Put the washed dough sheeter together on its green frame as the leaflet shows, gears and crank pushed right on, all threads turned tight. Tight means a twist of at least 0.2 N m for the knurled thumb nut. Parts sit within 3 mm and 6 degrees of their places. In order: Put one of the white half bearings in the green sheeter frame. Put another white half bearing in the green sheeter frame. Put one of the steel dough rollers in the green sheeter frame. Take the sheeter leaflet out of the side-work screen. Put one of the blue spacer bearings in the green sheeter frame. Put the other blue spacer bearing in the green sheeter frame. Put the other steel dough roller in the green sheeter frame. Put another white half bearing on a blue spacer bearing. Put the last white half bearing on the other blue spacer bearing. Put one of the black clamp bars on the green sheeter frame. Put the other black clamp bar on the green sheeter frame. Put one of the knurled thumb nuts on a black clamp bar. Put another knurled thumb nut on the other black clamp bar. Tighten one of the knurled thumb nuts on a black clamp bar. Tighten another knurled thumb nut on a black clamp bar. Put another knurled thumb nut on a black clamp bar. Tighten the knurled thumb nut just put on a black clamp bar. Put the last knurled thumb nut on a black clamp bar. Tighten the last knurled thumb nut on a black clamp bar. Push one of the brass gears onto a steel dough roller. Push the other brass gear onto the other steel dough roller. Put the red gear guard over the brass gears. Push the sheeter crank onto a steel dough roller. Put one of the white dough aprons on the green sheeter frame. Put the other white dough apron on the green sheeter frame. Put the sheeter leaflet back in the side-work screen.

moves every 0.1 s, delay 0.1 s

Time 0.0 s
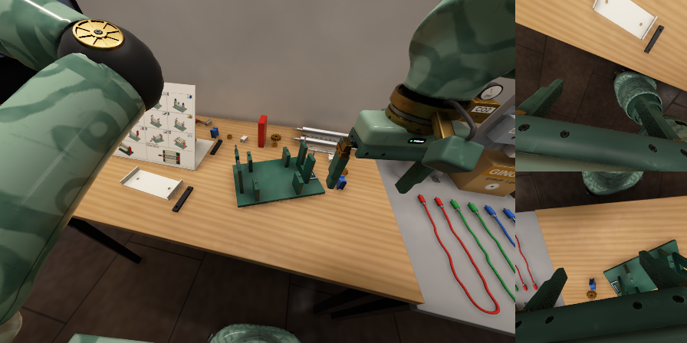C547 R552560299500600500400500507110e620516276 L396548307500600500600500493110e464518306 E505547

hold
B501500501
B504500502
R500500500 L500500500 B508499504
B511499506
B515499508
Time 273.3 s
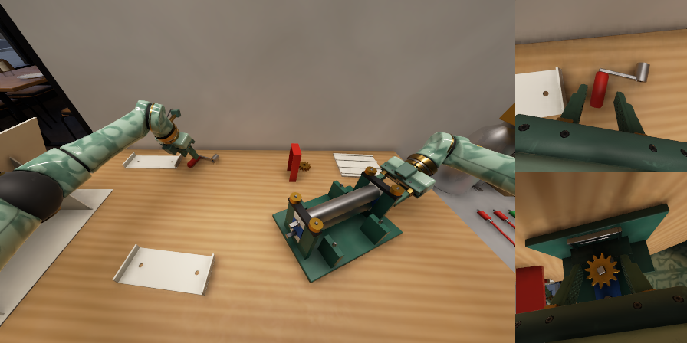C542 R585597330425559469539501408058e627551276 L439602385515591540594500465042e408556295 E501542

R511490504
R516486506
R516486506
R512490504
hold
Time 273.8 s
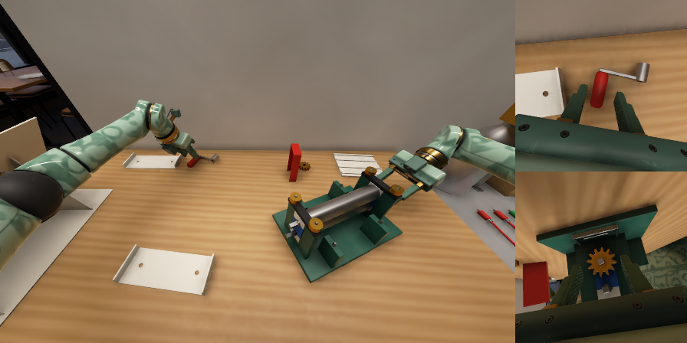C542 R591593332425559469539501408058e625548278 L439602385515591540594500465042e408556295 E501542

R501498500
hold
hold
hold
R500500499e499491503
Re498485504
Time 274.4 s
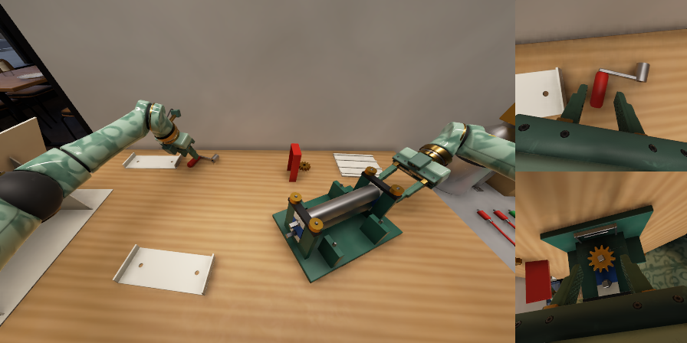C542 R592592333425559469539501408058e625547279 L439602385515591540594500465042e408556295 E501542

Re498485504
Re497486505
Re496485505
Re495485505
R501499499e494486506
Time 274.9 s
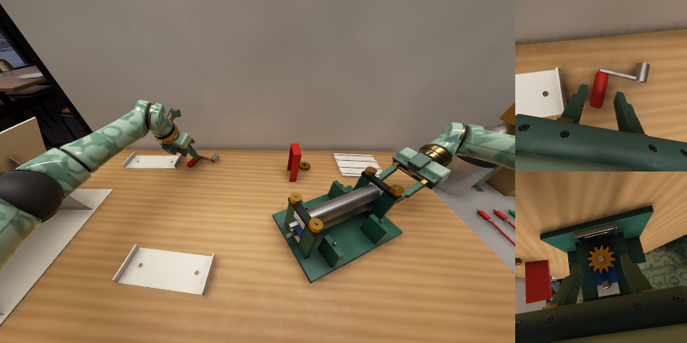C542 R592592333425559469539501408058e623539281 L439602385515591540594500465042e408556295 E501542

Re492486508
Re491485506
Re492488506
R501499499
hold
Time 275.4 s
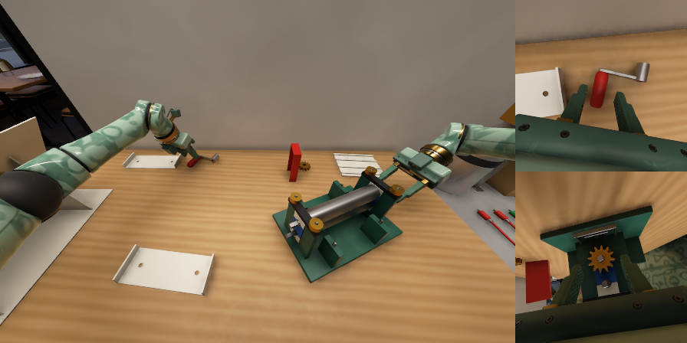C542 R592592333425559469539501408058e619532284 L439602385515591540594500465042e408556295 E501542

R500499499
hold
hold
R498501503504497497500
R496502507508493493500e498496500
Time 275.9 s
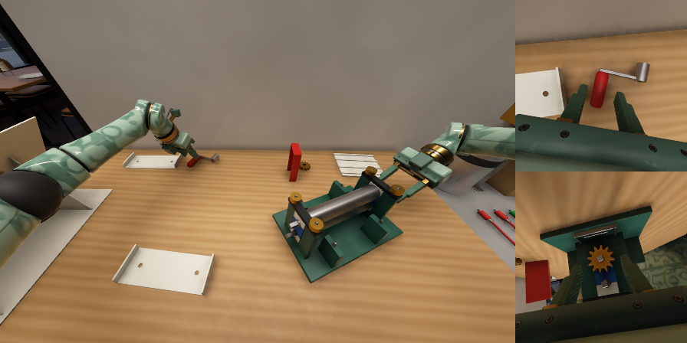C542 R592591333425559469539501408058e619532284 L439602385515591540594500465042e408556295 E501542

R492504512514487487500e498494500
R489506517520482482500e498492501
R487506523523478480500e495494504
R486505526524475480500e495499503
R483505529526474482500e493498506
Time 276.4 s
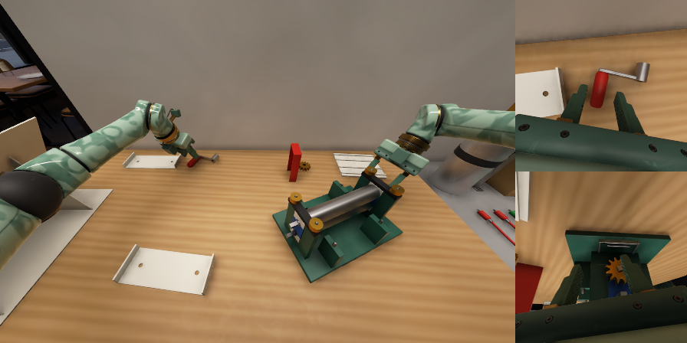C542 R587595342455585474567514427058e617529285 L439602385515591539594500465042e408556295 E501542

R480504533529473484500e493494504
R477503535530472486500e491492506
R474502536529471487500
R469502535529470490500
R463501533529468493500
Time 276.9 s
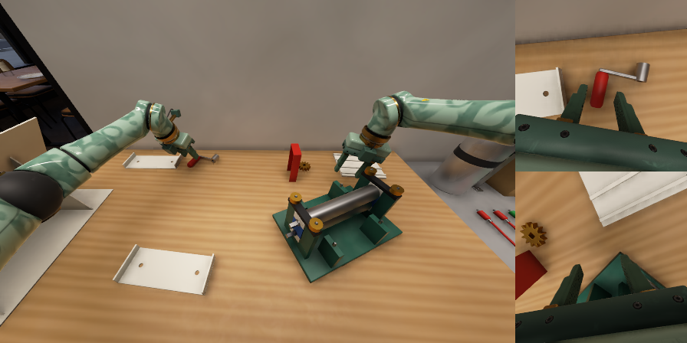C542 R575597360485598510596517479058e612527289 L439602385515591540594500465042e408556295 E501542

R458501531529467495500
R456501529529468496500
R461501524525473497500
R469503519520480497500
R481507514512489498500
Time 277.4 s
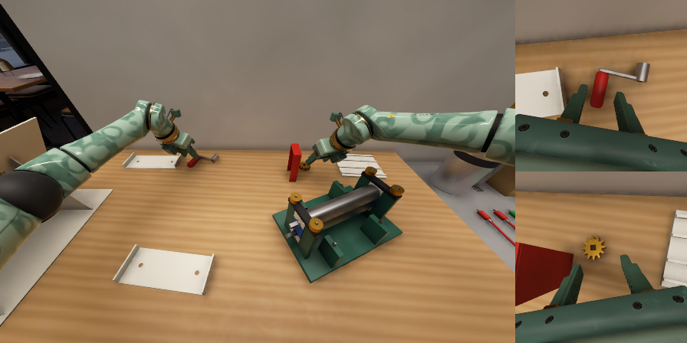C542 R554597375477586547593504538058e608530292 L439602385515591539594500465042e408556295 E501542

R491509508505495500500
R498507503
hold
hold
hold
hold
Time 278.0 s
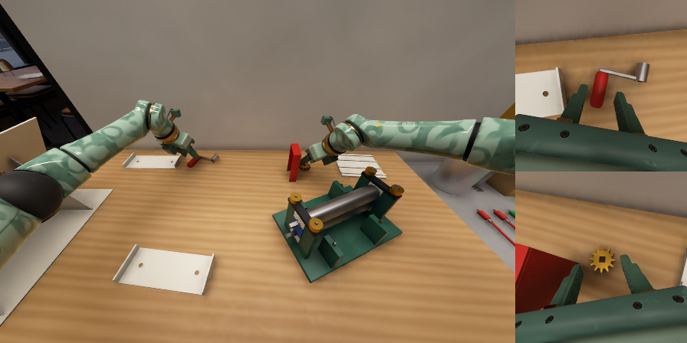C542 R550600378474582551590500544058e606534294 L439602385515591540594500465042e408556295 E501542

R500506503500501499500
R499513507
R497516509
R496515509
R497513508
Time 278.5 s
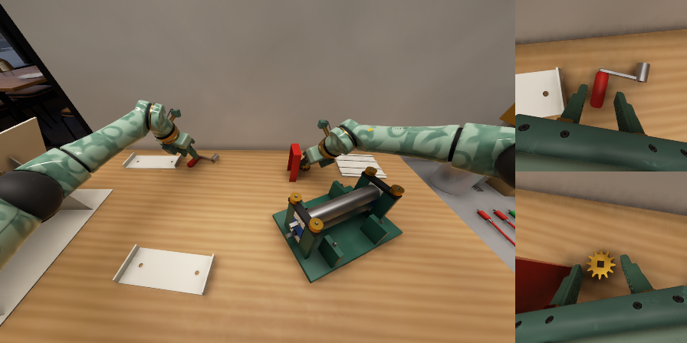C542 R549606381475582551590500543058e603537296 L439602385515591539594500465042e408556295 E501542

R497510506
R498505503
hold
hold
R500499500501500500481
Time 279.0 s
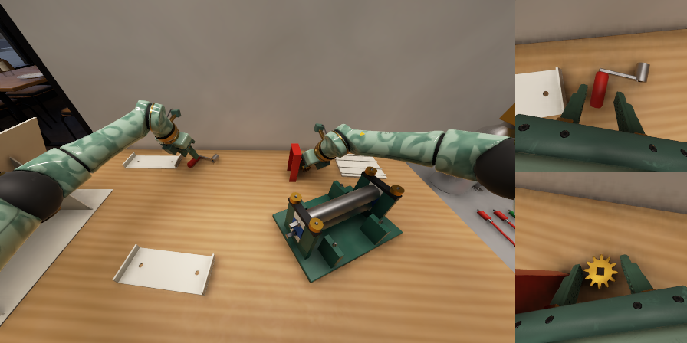C542 R548610383475582551590500543058e600541298 L439602385515591540594500465042e408556295 E501542

R500499500
hold
hold
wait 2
R502488497498502502500
R506477493496504506500
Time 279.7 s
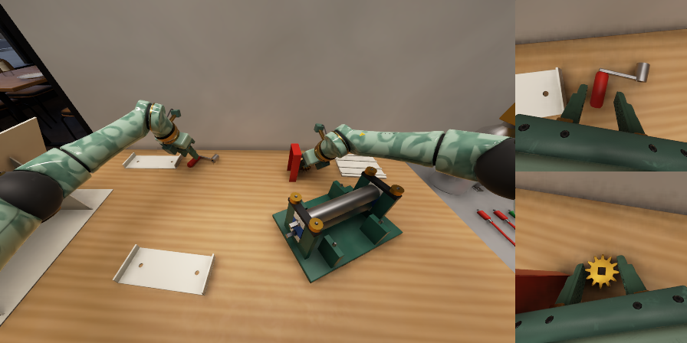C542 R548610384475582552590500543048e600541298 L439602385515591540594500465042e408556295 E501542

R515473484491509514500
R524478474484514522500
R531480466478518527500
R534479462473520529500
R535477460469521528500
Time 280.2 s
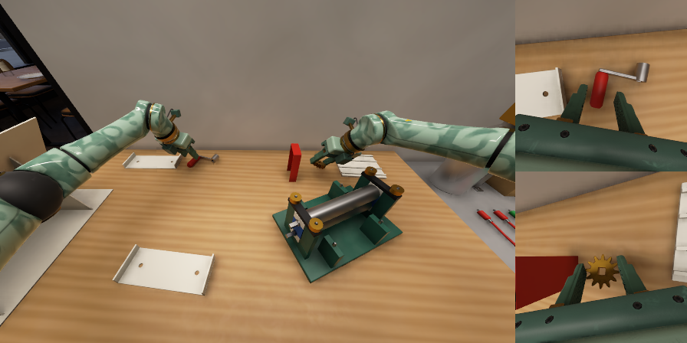C542 R560598371458583537591539516048e613538289 L439602385515591539594500465042e408556295 E501542

R536476459466521527500
R536475459464520524500
R537475460462519521500
R537474460460518519500
R537475459459516516500
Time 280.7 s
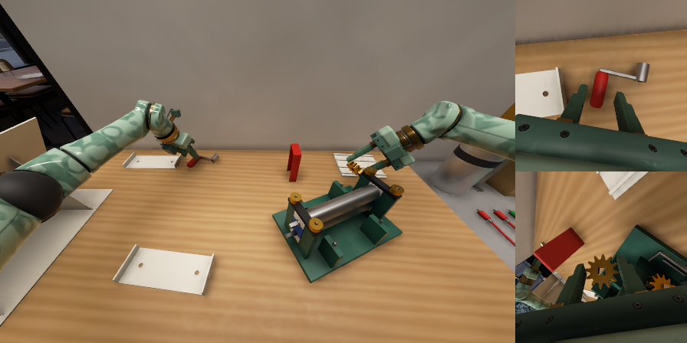C542 R577586353433574509564564458048e627538277 L439602385515591540594500465042e408556295 E501542

R535475462460513513500
R529478466464511510500e501492500
R516488475475507506500e501494500
R505497484485503503500e501500498
R500501492
